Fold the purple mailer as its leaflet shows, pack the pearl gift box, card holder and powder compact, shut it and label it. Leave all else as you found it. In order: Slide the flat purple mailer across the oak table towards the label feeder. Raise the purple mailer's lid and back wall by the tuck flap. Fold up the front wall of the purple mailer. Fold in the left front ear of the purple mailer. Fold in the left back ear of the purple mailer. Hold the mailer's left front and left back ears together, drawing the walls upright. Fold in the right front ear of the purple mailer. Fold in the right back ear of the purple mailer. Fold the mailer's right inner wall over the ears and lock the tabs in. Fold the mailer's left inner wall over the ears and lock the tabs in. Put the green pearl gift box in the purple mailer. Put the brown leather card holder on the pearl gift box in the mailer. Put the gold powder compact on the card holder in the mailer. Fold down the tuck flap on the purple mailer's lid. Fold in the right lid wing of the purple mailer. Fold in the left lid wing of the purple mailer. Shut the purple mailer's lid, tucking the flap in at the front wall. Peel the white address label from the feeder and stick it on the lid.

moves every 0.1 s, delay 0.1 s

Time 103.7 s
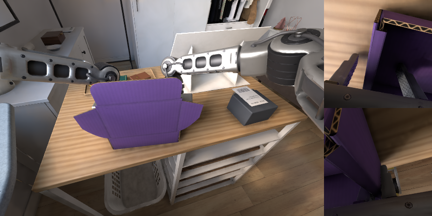C543 R513597318507581442599500512010e564528311 L461602320500598480599502511069e414516288 E492544

R499511501
R499518501
R499525501
R498526501
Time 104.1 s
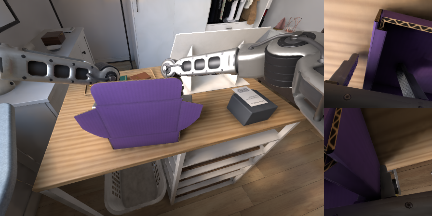C543 R513600319508581442599500513009e563529311 L461603321500598481599502511069e414516288 E492544

R499524500
R499521500
hold
R499519498
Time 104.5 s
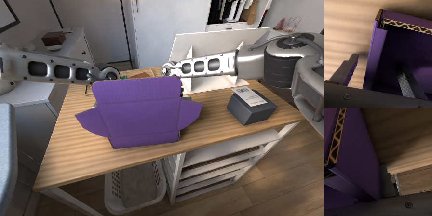C543 R513601320508583445599500513010e563529311 L461603321500598481599502511069e414517289 E492544

hold
hold
R501518498495501497535 L497486499
R502518499495501495500 L497460499
R504516498494500494500 L498444504499503502500
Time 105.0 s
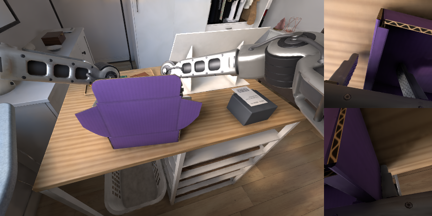C543 R513601319508584447599498512042e563528311 L461597320499598480599503511070e413512287 E492544

R504511498493500493500 L495448508501507501500
R503491498493500496500 L489466518504519499500
R500466498493499501500 L484484526507532497500
R498446498495498504500 L482493529508538496500
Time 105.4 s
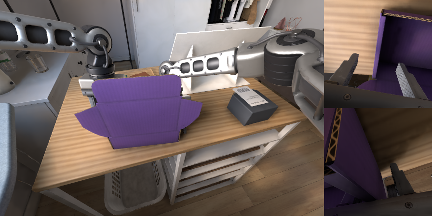C543 R514598318511583445599495512044e564525310 L458579324496599485600503491070e411505282 E492544

R499443500499496504500e507470496 L481493529509539496500e491502496
R504458506507486504500 L481495531509539495500
R508474512515474504500 L481495532508539494500
R510481515519468504500 L481495530506539492500
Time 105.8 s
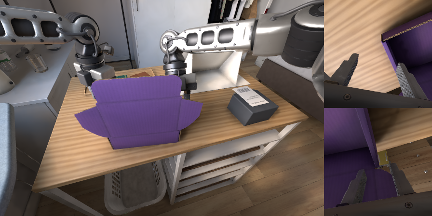C543 R515577320513587452596500527044e567513308 L450576338499600500578501437070e407508281 E492544

R510481517520468504500 L481494530505539491500
R511481518520468504500 L482495530504539491500
R511481518520468505500 L483495528504536491500
R510481518517468510500 L490498517503523494500
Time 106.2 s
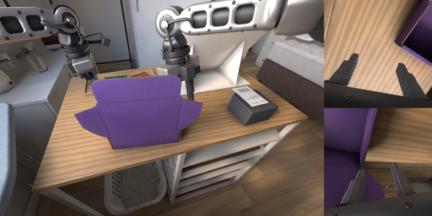C543 R519569327522597490573490568044e574504303 L442573351513599503531499405070e407516283 E492544

R508481518514468515500e541495483 L497500505
R509481517512468517500
R509481516512468517500 L500500500
R509481516512468517500
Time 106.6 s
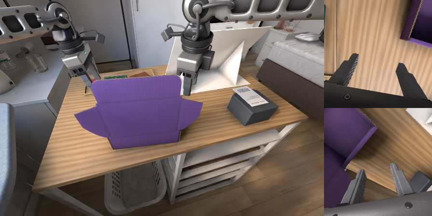C543 R523561334502599515541486590044e588503298 L440573353518598503518500402070e407517284 E492544

R509482515512470516500
R506489509508481510500
hold
hold
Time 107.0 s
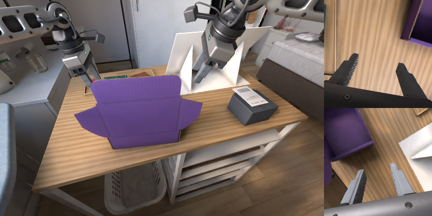C543 R526554340472593526506475597044e603510290 L440573354517598503518500402070e407517283 E492544

R500501500
hold
hold
R500500499 L500500499
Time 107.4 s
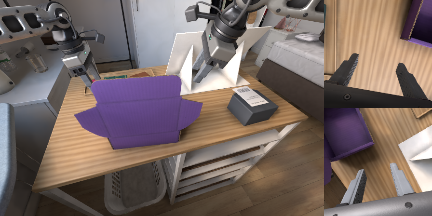C543 R526554340473593525506475597044e603510290 L440573354517598503518500402070e407517283 E492544

L501499499
R500500499
hold
hold
